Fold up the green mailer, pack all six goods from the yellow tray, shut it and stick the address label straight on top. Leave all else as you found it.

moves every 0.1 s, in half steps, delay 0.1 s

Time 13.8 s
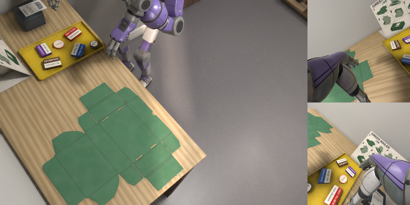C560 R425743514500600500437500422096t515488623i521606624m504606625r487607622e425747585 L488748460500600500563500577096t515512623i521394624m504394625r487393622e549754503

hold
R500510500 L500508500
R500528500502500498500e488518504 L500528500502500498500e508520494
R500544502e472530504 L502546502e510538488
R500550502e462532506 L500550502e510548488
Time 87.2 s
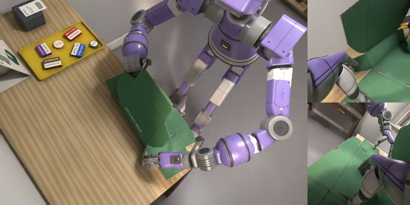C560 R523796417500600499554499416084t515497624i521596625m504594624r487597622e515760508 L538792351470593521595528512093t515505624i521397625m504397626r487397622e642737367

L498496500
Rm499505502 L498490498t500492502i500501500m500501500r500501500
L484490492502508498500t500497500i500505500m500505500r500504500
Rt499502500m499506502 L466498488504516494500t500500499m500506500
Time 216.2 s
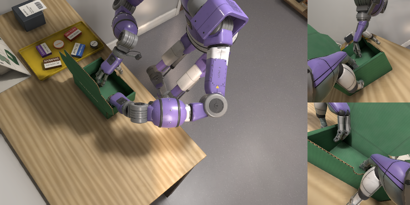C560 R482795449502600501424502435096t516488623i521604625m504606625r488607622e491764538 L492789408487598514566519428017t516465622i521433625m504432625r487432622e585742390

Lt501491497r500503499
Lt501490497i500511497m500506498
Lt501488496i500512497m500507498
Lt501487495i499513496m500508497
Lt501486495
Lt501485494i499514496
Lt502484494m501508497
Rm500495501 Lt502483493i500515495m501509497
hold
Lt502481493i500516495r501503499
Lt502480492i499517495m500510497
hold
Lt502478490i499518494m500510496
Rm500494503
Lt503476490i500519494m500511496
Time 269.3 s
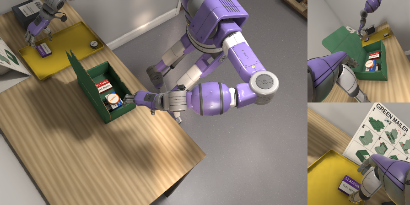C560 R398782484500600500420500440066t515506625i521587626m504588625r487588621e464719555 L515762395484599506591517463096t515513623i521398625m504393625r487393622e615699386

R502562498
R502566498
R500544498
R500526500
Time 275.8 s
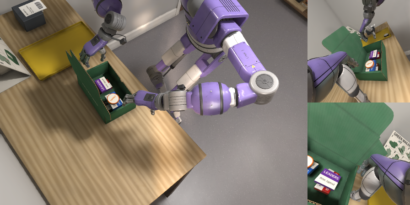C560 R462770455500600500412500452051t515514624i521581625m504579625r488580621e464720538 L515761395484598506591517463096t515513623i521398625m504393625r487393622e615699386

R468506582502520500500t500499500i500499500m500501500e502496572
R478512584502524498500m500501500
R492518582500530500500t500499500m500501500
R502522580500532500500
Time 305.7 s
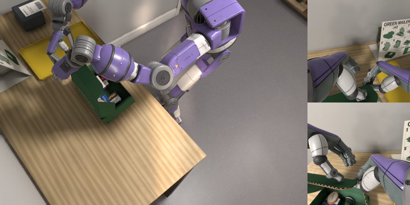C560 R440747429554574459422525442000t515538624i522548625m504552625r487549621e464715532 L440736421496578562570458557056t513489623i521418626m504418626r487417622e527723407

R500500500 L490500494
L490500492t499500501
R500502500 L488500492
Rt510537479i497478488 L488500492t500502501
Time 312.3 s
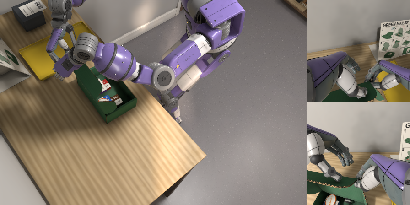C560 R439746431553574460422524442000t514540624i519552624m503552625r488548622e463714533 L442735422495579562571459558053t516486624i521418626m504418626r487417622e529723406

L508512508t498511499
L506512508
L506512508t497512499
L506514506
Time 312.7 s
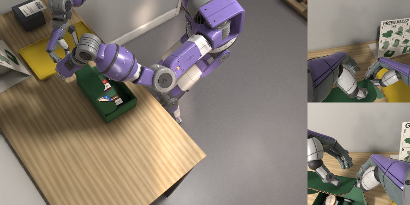C560 R439746431553574460422524442000t515540624i521551624m501551624r488548622e463714534 L443736423495579562571459558055t516488624i521418626m504418626r487417622e530724405

L506514506
L506514506
R500504498t504536480i499483491m504488493 L506516506t497505500
L506516504
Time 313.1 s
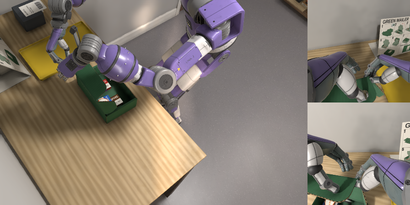C560 R439746431553574460422524442000t515540624i521552624m501551624r488548622e463714534 L445738424495579562571459558060t516493624i521418626m504418626r487417622e531726405

L506514504t496502501
L504512504
Lt496500500
Lt496500500
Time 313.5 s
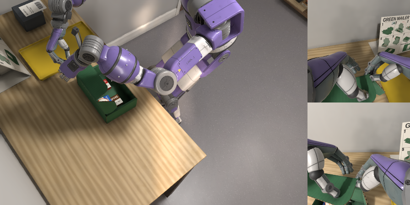C560 R439746431553574460422524442000t514540624i519552624m501552624r488548622e463714534 L446740425496578562571459558061t516493625i521418626m504418626r487417622e532728405

Lt496499500
R500500500500500500500 L500506500t496498500
hold
Rm504486492 Lt496497499
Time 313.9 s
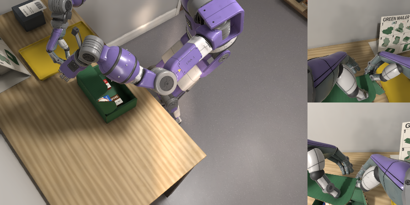C560 R439746431553574459422524442000t514541624i519552624m501552624r488548622e463714534 L446740425496578562571458557060t515493625i521418626m504418626r487417622e532728405

Lt496496499
Lt496495499
Rt502521492i500490496m501492496 Lt496494500
Rt500502499i500499499m499498499 Lt496494500
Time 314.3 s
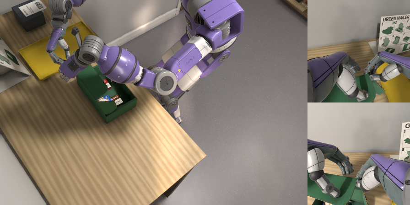C560 R439746431553574459422524442000t514541624i519552624m503553625r488548622e463714534 L446740425496578562571458557060t515492624i521418626m504418626r487417622e532728405

Rt500499500i500501500m499500500r500501500 Lt496493500
Rt500499500i500501500m499501500r500502500 Lt496492500
Rt500499500i500502500m500502500r500503500 Lt497492499
Rt500498500i500503500m500503500r500504500
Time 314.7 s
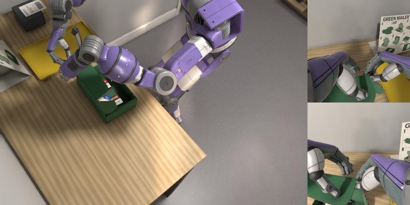C560 R439746431553574459422524442001t514538624i519554625m501554625r488549622e463714534 L446740425496578562571458557058t514490624i521418626m504418626r487417622e532728405

Rt500492500i500509501m499510500r500508500 Lt497493499
Rt501488500i501510501m501511500r500512500
Rt502488499 Lt498496500
Rt502491499i501504500m502504500r500509500
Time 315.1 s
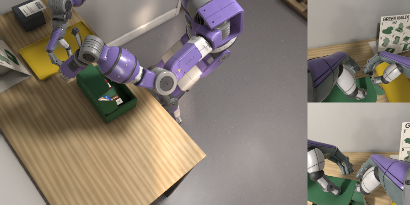C560 R439746431553574459422524442019t514529624i520563625m502564625r488559622e463714534 L446740425496578562571458557055t513487624i521418626m504418626r487417622e532728405

Ri501502500r500506500 Lt499496500
Ri501501500m501500500
Rt502499500 Lt500496500
Rt503501501
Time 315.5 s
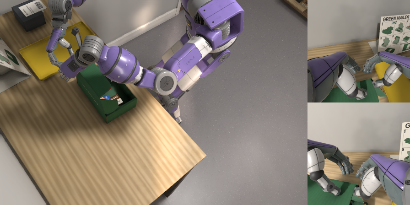C560 R439746431553574459422524442028t514523623i521566625m503566625r488566622e463714534 L446740425496578562571458557055t514488624i521418626m504418626r487417622e532728405

R496498502t503502501
R490494506t503503501
R482486514t503504501
R472478522t502505500
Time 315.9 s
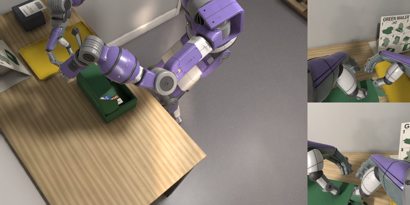C560 R438746432553574460422524442028t516523625i521566625m504566625r488566622e463714534 L446740425496578562571458557055t515487624i521418626m504418626r487417622e532728405

R464466530t500506500 L504510506498498500500t500497500i500504500m500504500r500504500
R460448536 L516516512498496500500t500494500i500503500m500502500
R466448530t498501500 L522520514498494502500t501484498i500508499m500505499r500506500
R486472516 L518520510496494504500t502472494i500515498m500509498
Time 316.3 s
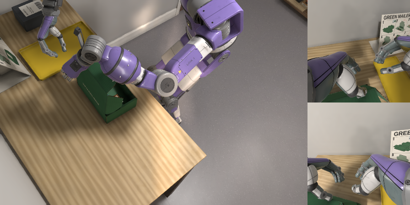C560 R430736439553574459422524442023t517528625i521566625m504566625r488566622e462710536 L448742427494579561569459559048t515483624i521421626m504420626r487420622e533730404

L510522506494496504500t502476494i500514498r500506500
L506530504490494506500t500485497i500505499m500504499r500504500
L502536504486492506500t497497500i500496501m500498501
L502542506484492506500t494506502i500491501m500496501
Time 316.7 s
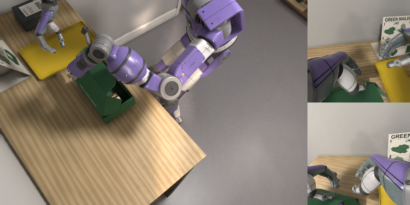C560 R430734440553574459422524442023t515528625i521566625m504566625r488566622e462709536 L450743427487581557569466564024t522470622i521433624m504428624r487426622e537734403

L500546508486492506500t494498501i500498501m500502501r500503500
L496544508488494504500m500503500r500505500
R494502498 L494540504488494504500
L492538502486494506500
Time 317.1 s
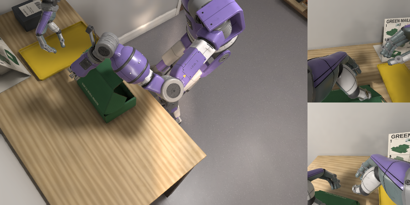C560 R430734440553574459422524442023t515528625i521566625m504566625r488566622e462709536 L451745428481584551567473569053t521497625i521429625m504428625r487430622e540737402

L492538502486494504500
hold
L490536500490496502500
hold
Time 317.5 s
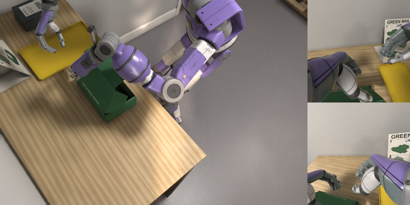C560 R430734440553574459422524442023t515528625i521566625m504566625r488566622e462709536 L451746428479585549567476570059t522503624i521430625m504429625r488431622e541738402

hold
L492534500
hold
R492506498
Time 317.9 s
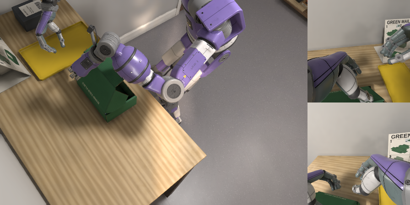C560 R430734440553574459422524442023t515528625i521566625m504566625r488566622e462709536 L451746428479584549567476570059t523503624i521430625m504429625r488431622e541738402

R488506498
R490506496
hold
hold
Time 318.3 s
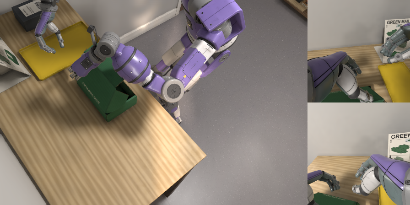C560 R429735440553574459422524442023t515528625i521566625m504566625r488566622e462709535 L451746428479584549567476570059t523503624i521430625m504429625r488431622e541738402

hold
hold
hold
hold
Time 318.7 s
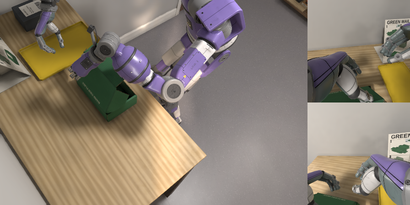C560 R429735440553574459422524442023t515528625i521566625m504566625r488566622e462709535 L451746428479584549567476570059t523503624i521430625m504429625r488431622e541738402

hold
hold
hold
hold
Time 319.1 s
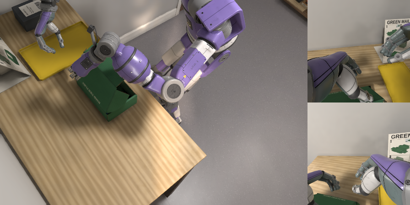C560 R429735440553574459422524442023t515528625i521566625m504566625r488566622e462709535 L451746428479584549567476570059t523503624i521430625m504429625r488431622e541738402

hold
hold
hold
hold
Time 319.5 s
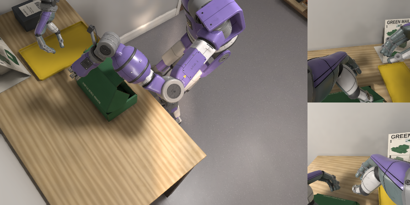C560 R429735440553574459422524442023t515528625i521566625m504566625r488566622e462709535 L451746428479584549567476570059t523503624i521430625m504429625r488431622e541738402

hold
hold
hold
hold
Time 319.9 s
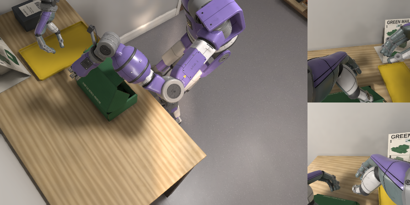C560 R429735440553574459422524442023t515528625i521566625m504566625r488566622e462709535 L451746428479584549567476570059t523503624i521430625m504429625r488431622e541738402

hold
hold
hold
hold
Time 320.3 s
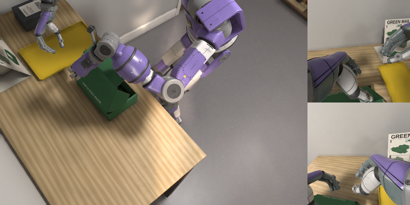C560 R429735440553574459422524442023t515528625i521566625m504566625r488566622e462709535 L451746428479584549567476570059t523503624i521430625m504429625r488431622e541738402

hold
hold
hold
hold
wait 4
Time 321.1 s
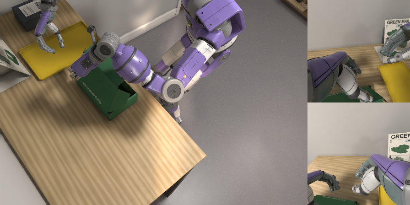C560 R429735440553574459422524442023t515528625i521566625m504566625r488566622e462709535 L451746428479585549567476570059t523503624i521430625m504429625r488431622e541738402

hold
hold
hold
hold
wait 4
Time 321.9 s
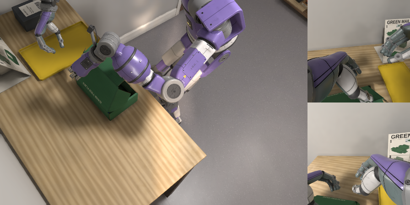C560 R429735440553574459422524442023t515528625i521566625m504566625r488566622e462709535 L451746428479585549567476571059t523503624i521430625m504429625r488431622e541738402

hold
hold
hold
hold
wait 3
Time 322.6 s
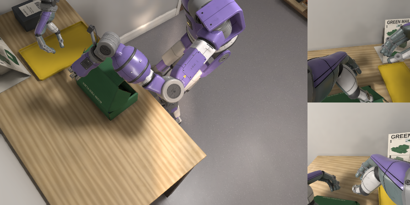C560 R429735440553574459422524442023t515528625i521566625m504566625r488566622e462709535 L451746428479585549567476571059t523503624i521430625m504429625r488431622e541738402

hold
hold
hold
hold
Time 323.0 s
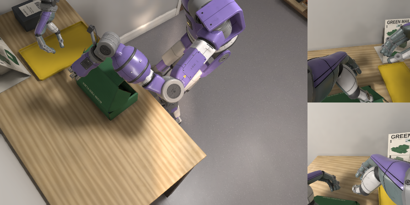C560 R429735440553574459422524442023t515528625i521566625m504566625r488566622e462709535 L451746428479585549567476571059t523503624i521430625m504429625r488431622e541738402

hold
hold
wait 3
L492524498
L492514498
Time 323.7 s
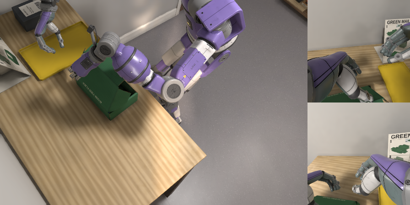C560 R429735440553574459422524442023t515528625i521566625m504566625r488566622e462709535 L451746428479585549567476571059t523503624i521430625m504429625r488431622e541738402

L490502498
L490490496
L494468490492500502500
R498502500 L502446482490506504500t494486498
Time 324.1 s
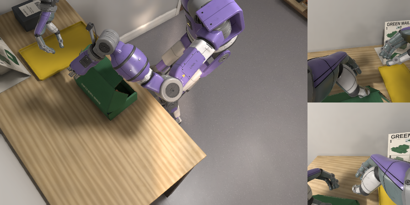C560 R429735440553574459422524442023t515528625i521566625m504566625r488566622e462709535 L450743428478585547566477571039t521484625i521430625m504429625r487431622e539736403

L512436474488516506500t497492499i500502500m500502500r500502500
L520444470486524506500t499494499i500504500m500503500
L522450466484528508500t499504501i500501500m500501500r500503500
L524456464482532508500t499511501i500496500m500497500r500494500
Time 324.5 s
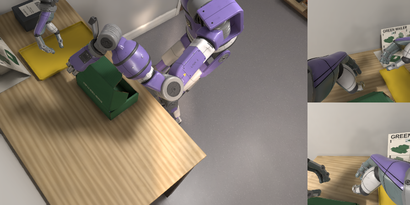C560 R429735440553574459422524442023t515528625i521566625m504566625r488566622e462709535 L453731422481588543574485566022t516468623i521432625m504430625r488433622e539729399

L530464462482534506500t500516501i500489500m500491500r500489500e532476468
R504498500502500502500t500497500i500502500m500503501r500502500 L536474460482534506500t500518501i500485501m500487501r500485500e540482468
R518482500508498512500t500492500i500508500m500508501r500508500 L540490460482532508500t500517500i500485500m500485500r500484500
R534466502514496522500t500487499i500513500m500513500r500511500 L544502462484532506500
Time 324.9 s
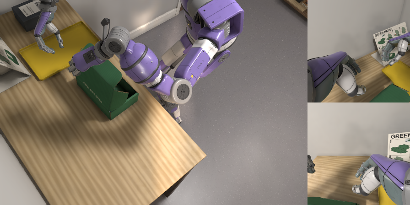C560 R429735440553575460422524442024t515527625i521566625m504566625r488567622e462709536 L459723414485593534589497546045t515483624i521423625m504423625r487423622e546725393

R544462504516496526500t500483500i500517500m500516500r500516500 L546510462484532506500t500506500
R546462502518496528500t500482500i500518500m500518500r500518500e500452512 L548510460484532506500
R544464502518496528500t500482500i500518500m500518500r500518500 L548510460484532506500
R548464500518496528500t500482500i500517500m500518500r500516499 L546510460484534506500
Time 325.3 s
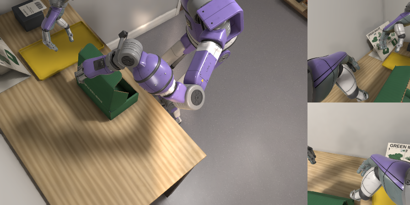C560 R437727441538588470420515442060t515510625i521584626m504584626r488584622e462700539 L469725405488596525597507523067t515494624i521413625m504412625r487412622e558726387

R562474496518494526500t500483498i500515498m500516499r500514500 L546512460484534506500
R574488492516494526500r500509500 L548512460484532506500
R586496488516496526500r500507500 L548510460484532506500
R594502484516496524500i500502500e510462464 L548510460482532506500
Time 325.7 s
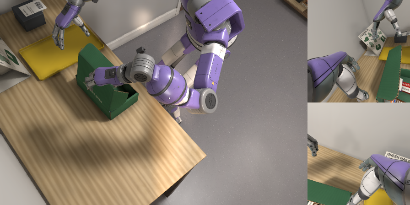C560 R450722441519597483420505441096t515489623i521604624m503605625r488603622e463692537 L480727396488598515599513497067t515494624i521413625m504412625r487412622e570727384

R600504482516496524500 L548510460482532508500
R596508482514496522500 L544510464484530506500
R594514478512496516500 L526508478490520502500
R584518478508498508500 L508504492498506500500
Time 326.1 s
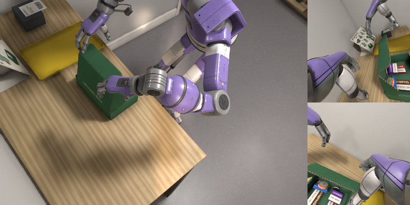C560 R470723438500600494421497439096t515488623i521606624m503606625r488606622e466685528 L490729387485599506594516471067t515494624i521413625m504412625r487412622e581726383

R550512486
R516504494
R502500500500498500500
hold
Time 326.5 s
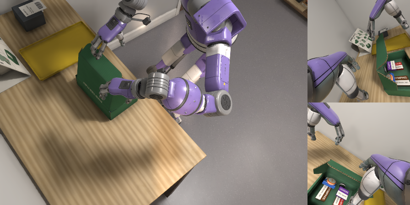C560 R482725435496600498422496438096t515488623i521606624m503606625r488606622e468683519 L492730386485599505594516469067t515494625i521413625m504412625r487412622e582726383

R498500500500500500500
L500500500
hold
hold
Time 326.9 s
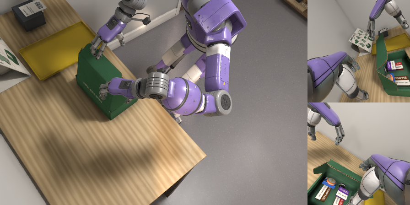C560 R481725435496600498422495438096t515488623i521606624m503606625r488606622e468683519 L491730386485599505594516469067t515494625i521413625m504412625r487412622e581726383

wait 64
L538516510494510500500t500504500i500495500m500496500r500495500
L574534520488518500500t500509500i500490500m500490500r500490500
L588538526488520500500t500514500i500488501m500485501r500485500
R502500500 L588538526490522500500t500514498i500487499m500486500e616450508
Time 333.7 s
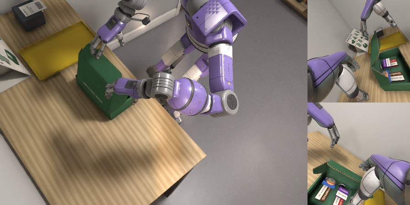C560 R481725435496600498422496438096t515488623i521606624m503606625r488606622e468683519 L499733388485599502591514462075t515498625i521408625m504408625r487407622e591725383

L574534524490520498500i500491498m500491500r500491499e596454512
L558528522492518498500i500496499e554498516
Re502492500 L552526520492516498500e530548522
L550538522492516498500r500499500e526564528
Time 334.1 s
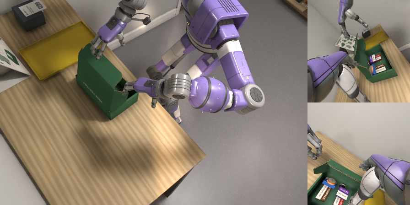C560 R482725435496600497422496438096t515488623i521606624m503606625r488606622e468683519 L515740393485599496585511448096t515512623i521397625m504394625r487394622e610720386

L544554532490518498500e524562532
L526570542486522498500
L504578546486522498500
L494584546488520498500
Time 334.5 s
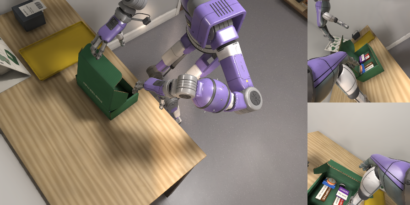C560 R482725435496600497422495438096t515488623i521606624m503606625r488606622e469682519 L524751400484598490577505437096t515512623i521395624m504394625r487393621e615733392

L490580538492516500500
R500514518500494500500 L490576528496510500500
R498534542500486500500 L492564514498504500500
R502538542498488500500 L494552508
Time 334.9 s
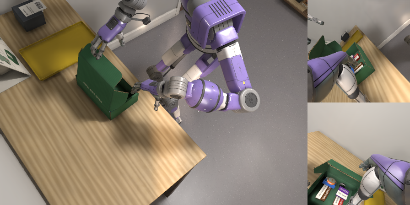C560 R482727436496600498423495436096t515488623i521606624m503606625r488606622e468683521 L522769408484598485569500428096t515512623i521394624m504394625r487393621e615738395

R508528524498494502500 L496542504
R516524514496498506500 L500528500
R520526516492500510500
R522530522490500510500
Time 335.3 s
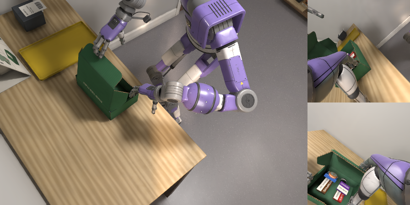C560 R483733443494600495427492432096t515488623i521606624m503606625r488606622e465687528 L521778409483597485568501427096t515512623i521394624m504393625r487393621e615742397

R522530522490500510500m501500501 Li501501500
R520530518488500512500
R516530514488500514500e500514494 L500504498
R514530512488500514500
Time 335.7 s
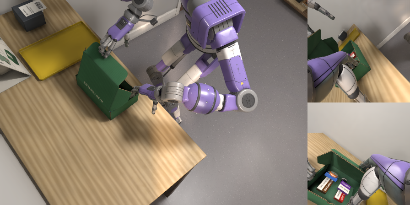C560 R487740447485598486428480433096t515487623i521606624m504607625r488606622e464692529 L521778409483597485569501427096t515512623i521394624m503393625r487393621e616742398

R512530512486500516500 Lm501500501
R508538508484500518500
R504548504480500522500
R492546494476500526500e506540474 Li501501500
